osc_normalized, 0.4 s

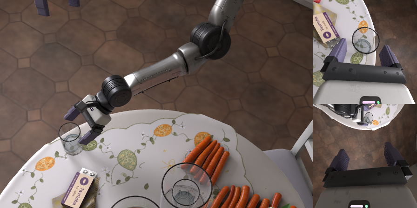R 586 -89 417, 39 35 -85, 92 -17 35, 94. L 739 47 99, 76 -34 -56, -41 -91 0, 87. Camera 1174 610 1344, -44 -28 -85, -56 83 2

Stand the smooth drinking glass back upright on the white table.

[0.000, 0.000, 0.000, 0.000, 0.000, 0.000, -1.00, -0.224, 0.097, 0.395, 0.000, 0.000, 0.000, -0.99]
